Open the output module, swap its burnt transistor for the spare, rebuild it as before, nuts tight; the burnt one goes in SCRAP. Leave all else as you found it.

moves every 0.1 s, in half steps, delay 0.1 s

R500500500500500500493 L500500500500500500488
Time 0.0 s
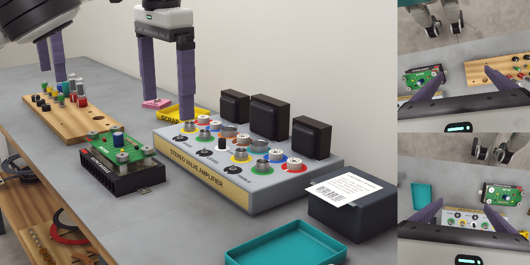C521 R483565445500600500447500585128e454509377 L407569529500600500447500585128e342513565

R498504515500526500500 L506500491500526500500
R497512540500566500487 L517502478500568500476
R496520557500592500500 L524504471500594500500
R496520561500600500481e499484555 L526504470500602500484e539508490
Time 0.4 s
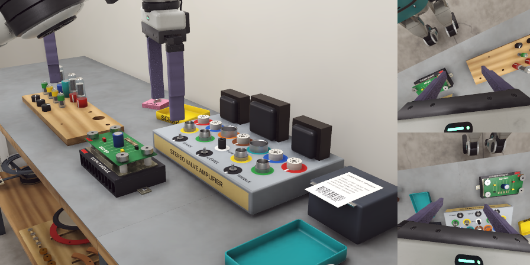C521 R483567452500600500486500599115e454508383 L410569525500600500487500599104e347515564

R495518560500600500500e496482557 L525502468500602500500e536504487
R495516560502600499500e495486555 L524502466500602500488e539508487
R496516543502574499500e497492540 L524502466500602500500e539512487
R498508520500534500500 L525502468499602498488e538512486
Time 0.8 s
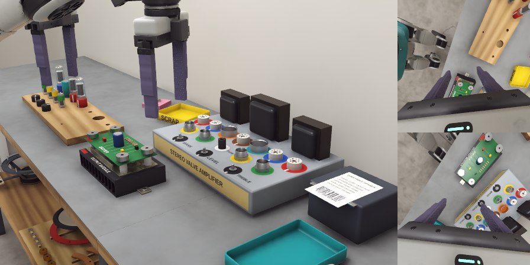C521 R482571464500600500552500585107e454505395 L415569517499600500560500580081e356517561

R499500503 L525502468499602498500e535512485
L525504468500602500489
L525502468502600499500
L523502469500602500488
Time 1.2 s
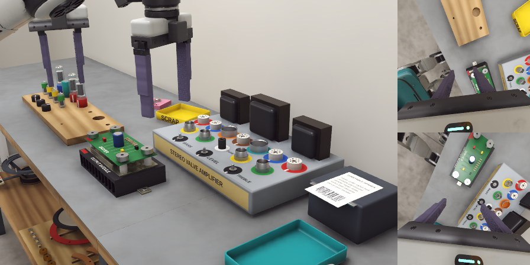C521 R482571465500600499555501583107e453505395 L420570510499600500599500516058e365520557

L525502468499602498500e527492479
L525504468499602498488e523484476
L525502468499602498500e529496475
L525504468500602500500
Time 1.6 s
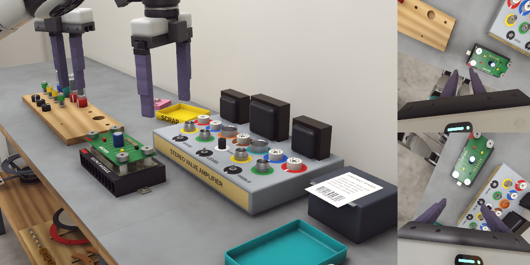C521 R481571465500600500555500584107e453505395 L426570503500600500582500442034e371519552

L518502477500574500500
L508500490499534498500
hold
hold
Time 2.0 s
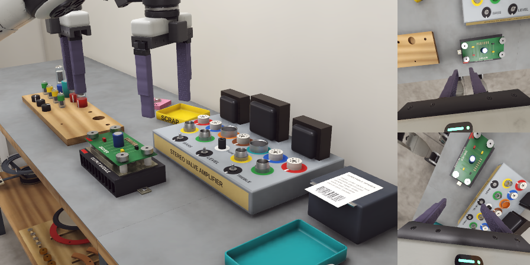C521 R482571465500600500555500584107e453505395 L428571500500600500557500418034e374521550

hold
B501500495
B502500483
B504500467
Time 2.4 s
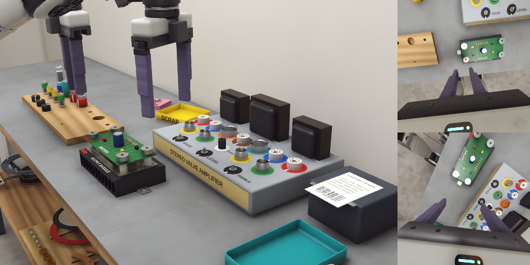C521 R482571462500600499557500582107e453505393 L430571499500600499556499417034e377521549

R502500496 L501500497 B505500452
B506500441
R501500497 L501500497 B507499434
B508499432
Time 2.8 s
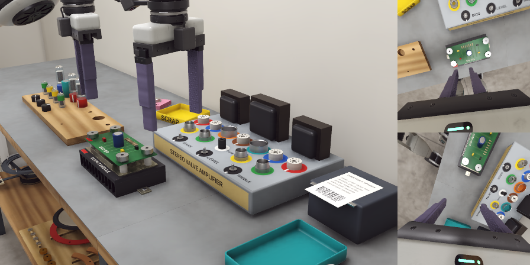C521 R487571439500600500570500572107e446505376 L441571484500600499541500409034e398521543

B508500435
B507500443
B505500454
B503500468
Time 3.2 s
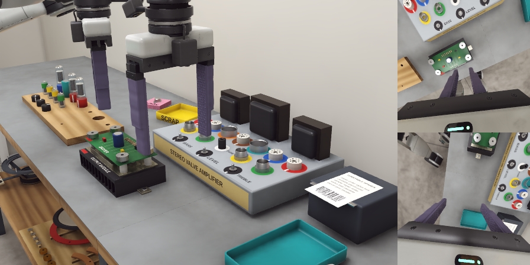C521 R487571415500600500581500558107e436505360 L450571468500600500524500403034e418521533

R499500503 B501500484
L499500503
hold
hold
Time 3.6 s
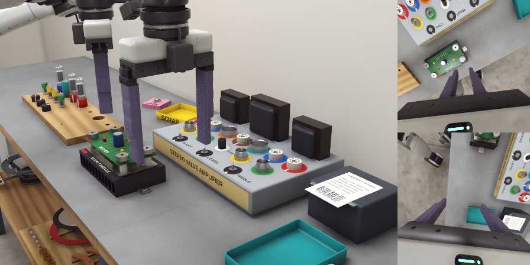C521 R487571412500600500583500556107e434505358 L451571465500600500522500402034e421521531

L500500500
hold
hold
L512534504500542500500
L524568508500582500500
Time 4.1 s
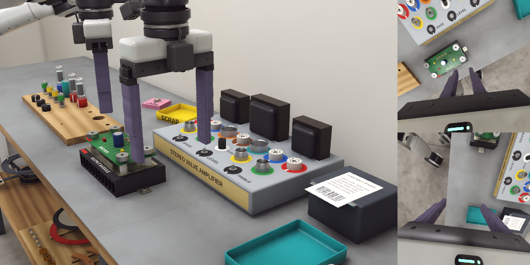C521 R487571412500600500583500556107e434505358 L452573465500600500510500400034e421523532

L527580509500596500500e509548506
L520574506500598500500
L511566503499600498500
L506558501499592498500
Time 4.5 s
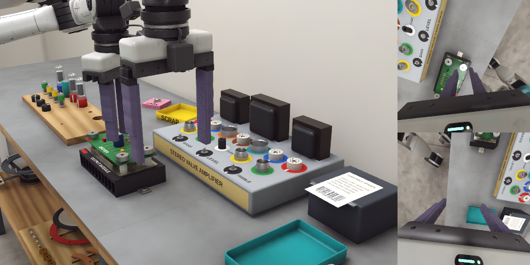C521 R487571412500600500583500556107e434505358 L457590467499600500440499420034e423534533

L503542501501558497500
L500528500
L499520498500504500500
L499518498498500501466
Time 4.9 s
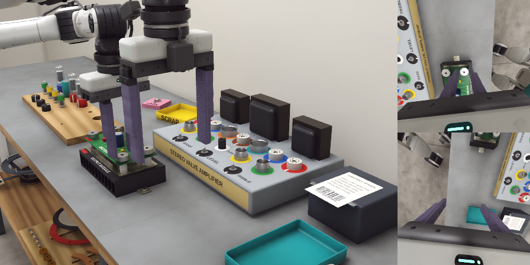C521 R487571412500600500583500556107e434505358 L457597467500600500422500438034e423539533

L500510500
hold
L500500500
hold
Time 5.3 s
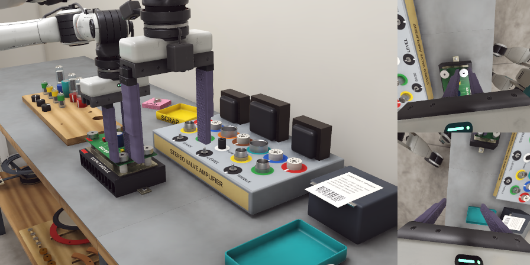C521 R487571412500600500583500556107e434505358 L457598467500600499422499438024e423540534

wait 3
L501500502502450499500e501490497
L501500502500400500500
L500500500500384500500
L500500500500382500500e501490497
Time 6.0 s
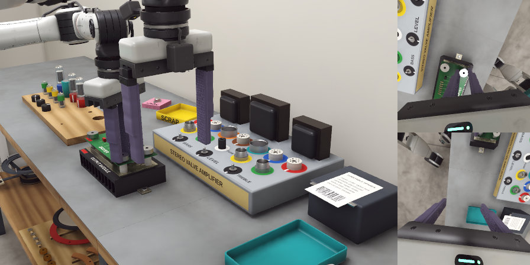C521 R487571412500600500583500556107e434505358 L457598467500600500469500405024e423539534

L500500500501382502500
L500500500501382502500
L500500500500382500500
L500500500500382500500e501492497
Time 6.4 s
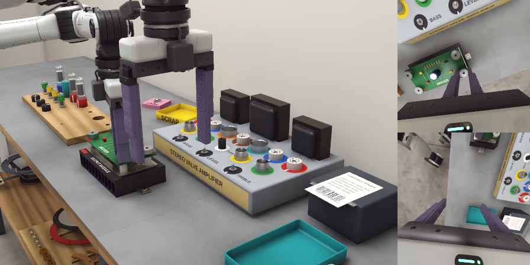C521 R487571412500600500583500556107e434505358 L457598467500600500554500416024e423538534

L500500500500382500500
L500500500500382500500
L500500500500382500500e501490497
L502500499500382500500
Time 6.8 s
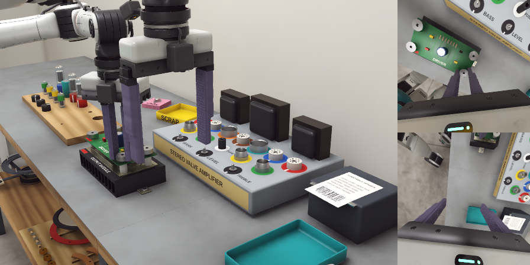C521 R487571412500600500583500556107e434505358 L457598467500600500599500489024e423536534

L502500499500382500500
L502500499500382500500e498492501
L502500499500382500500
L502500499498382501500
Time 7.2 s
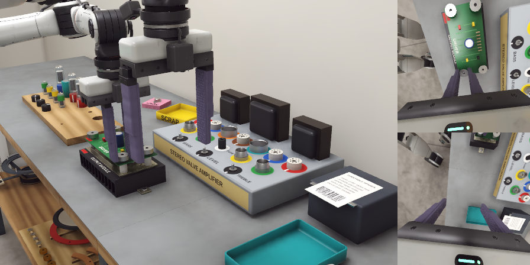C521 R487571412500600500583500556107e434505358 L457598467500600500571500570024e423534534

L502500499498382501500e498490501
L502500499498382501500
L502500499500382500500
L502500499500382500500e499490498
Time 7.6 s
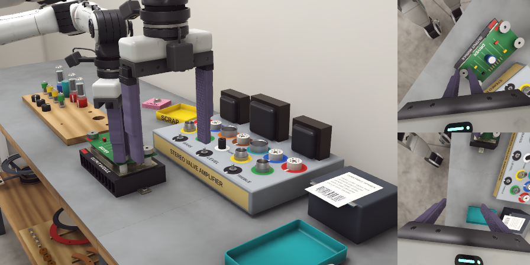C521 R487571412500600500583500556107e434505358 L457598467500600500491500600024e422533533

L503500501498382501500
L503500501500382500500
L503500501500382500500e497484499
L503500501500382500500
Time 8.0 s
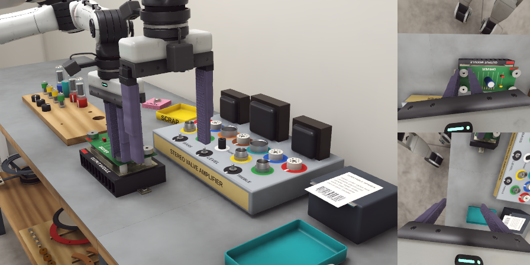C521 R487571412500600500583500556107e434505358 L457598467499600500417500556024e422530533

L501500502500382500500
L501500502500390500510
L501500502500432500500
L501500502500476500500
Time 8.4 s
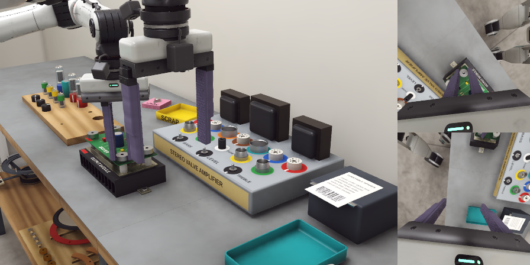C521 R487571412500600500583500556107e434505358 L457598467500600500401500486024e422528533

hold
L500500500500500500500
hold
L499500498500508500500
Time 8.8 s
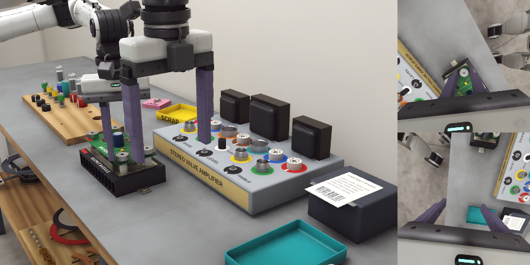C521 R487571412500600500583500556107e434505358 L457598467500600500401500484034e422528534

L500500500500550500500e500500500
L500500500500594500500
L500500500500614500500
L500500500500618500500e501510502
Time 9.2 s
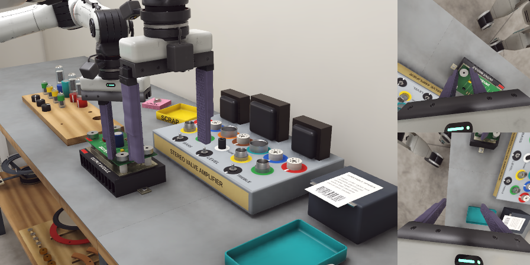C521 R487571412500600500583500556107e434505358 L457598467500600500409500541034e422530534

L500500500500618500500
L500500500502618499500
L500502500500618500500e502508499
L500500500500618500500
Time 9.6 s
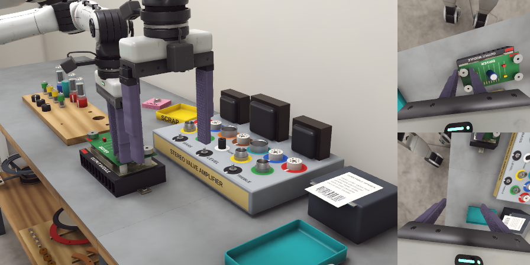C521 R487571412500600500583500556107e434505358 L457598467500600500475500597034e422532534

L500500500500618500500
L500500500500620500500
L500500500500618500500e499504503
L500500500500618500500
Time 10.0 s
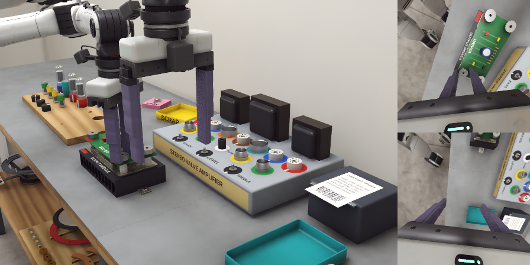C521 R487571412500600500583500556107e434505358 L457598467500600500559500581034e423534534

L500500500499618498500
L500500500499618498500e499506503
L500500500502618499500
L500500500502618499500
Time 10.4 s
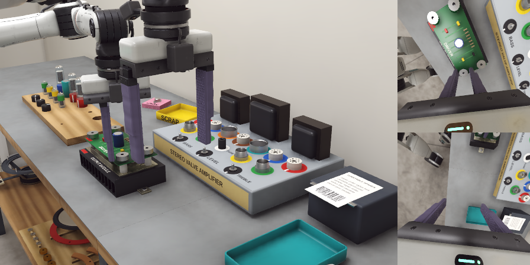C521 R487571412500600500583500556107e434505358 L457598467500600500600500505034e423535534

L500500500500618500500e499506503
L500500500500618500500
L500500500500620500500
L500500500500620500500e500502500
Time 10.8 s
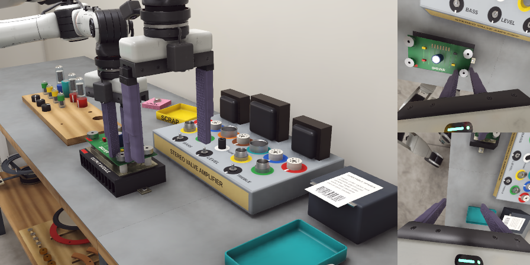C521 R487571412500600500583500556107e434505358 L457598467500600500566500425034e423537534

L500500500500618500500
L500500500500618500500
L500502500500618500500
L502500499499618498500e500500500
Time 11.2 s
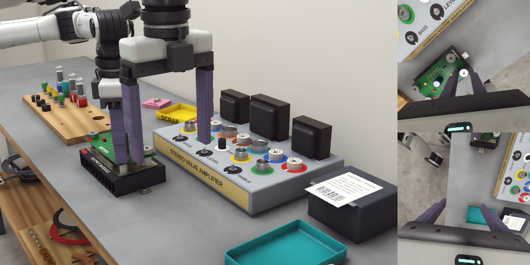C521 R487571412500600500583500556107e434505358 L457598467500600500483500401034e423539533

L500500500499618498500
L500500500500610500465
L500500500500570500500
hold
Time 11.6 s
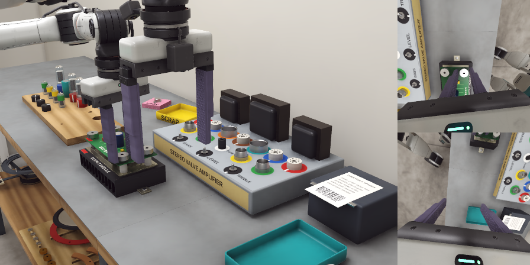C521 R487571412500600500583500556107e434505358 L457598467500600500421500439034e423539534

hold
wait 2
L501500502500500500500
hold
hold
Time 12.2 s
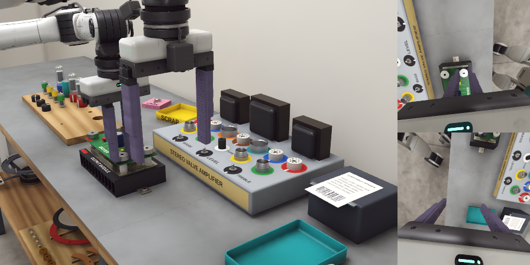C521 R487571412500600500583500556107e434505358 L457598467500600500420500440024e423539534

L501500502500450500500
L501500502500400500500e500494500
L500500500500382500500
L500500500500382500500e501490497
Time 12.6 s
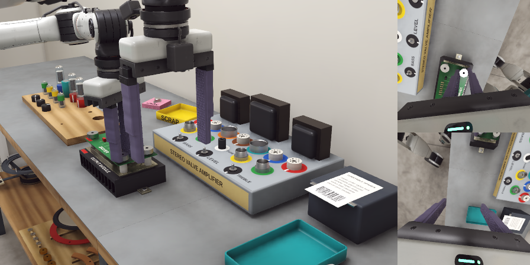C521 R487571412500600500583500556107e434504358 L457598467500600500467500406024e423539534

L500500500500382500500
L500500500498382501500
L500500500498382501500e501494497
L500500500500382500500
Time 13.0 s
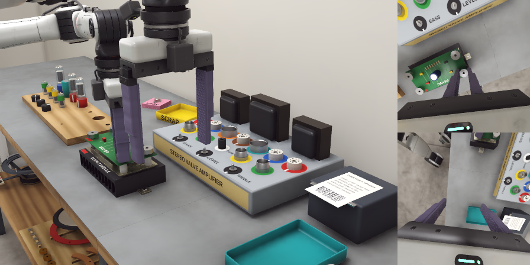C521 R487571412500600500583500556107e434505358 L457598467500600500552500415024e423537534

L500500500500382500500
L500500500500382500500e500494500
L500500500500380500500
L502500499500380500500e499486498
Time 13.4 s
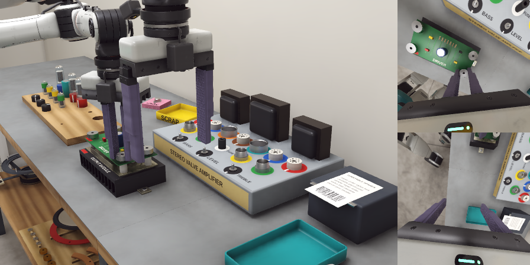C521 R487571412500600500583500556107e434505358 L457598467500600500599500487024e423536534

L502500499500382500500
L502500499500382500500
L502500499500382500500
L502500499498382501500e498490501
